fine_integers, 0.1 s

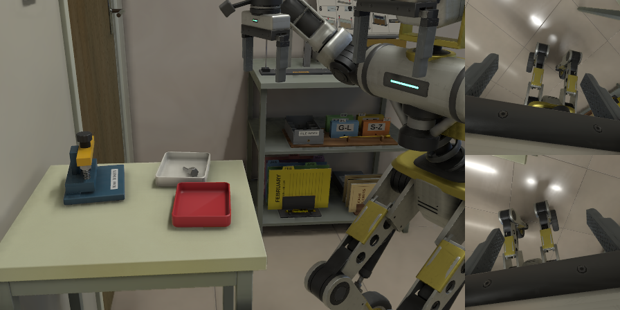R 366 -169 184, 0 0 -100, 0 -100 0, 110. L 369 164 262, 0 0 -100, 0 -100 0, 110. Base. Camera 975 679 418, -49 -78 -38, -85 53 0
36622,-16936,18356,-31409,1,13,11000,36901,16392,26247,31414,8,16,11000,0,0,0

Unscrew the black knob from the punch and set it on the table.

36599,-16886,18378,-31415,-1,4,11000,36833,16467,26247,31407,9,9,11000,5120,321,1135
